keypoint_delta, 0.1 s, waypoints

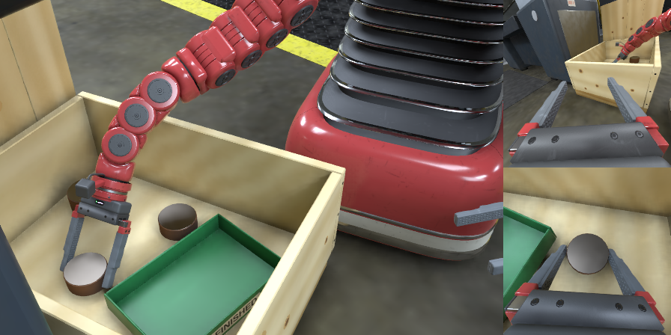R -296 690 548, -27 73 -62, -92 0 40, 80. L 294 481 429, -98 12 -13, -12 9 99, 80. Camera 791, -1 64 77, 100 1 0

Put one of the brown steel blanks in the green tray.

R500500501483499505514499492 L500499500499501500499501500
